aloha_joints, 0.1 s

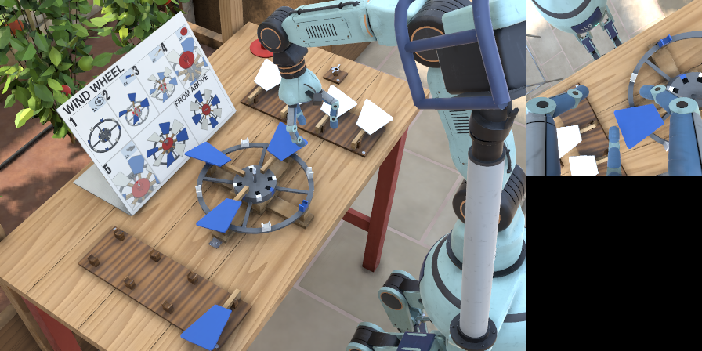R joints 0 11 95 1 84 -30, 374 5 146, -35 1 -94, 81 50 -29, 83, tips 0 -49 146, 43 25 147, -43 24 147. Torso joints 172. Base. Camera -113 916 1157, 37 -54 -75, -84 -55 -2
[-0.005, 0.184, 1.659, 0.013, 1.461, -0.525, 0.58, 0.000, -0.049, 0.146, 0.043, 0.025, 0.147, -0.043, 0.024, 0.147, 0.172, 0.000, 0.000, 0.000]

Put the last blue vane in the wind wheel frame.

[-0.100, 0.171, 1.686, 0.029, 1.444, -0.435, 0.59, 0.000, -0.049, 0.146, 0.043, 0.025, 0.146, -0.043, 0.024, 0.147, 0.172, 0.000, 0.000, 0.000]
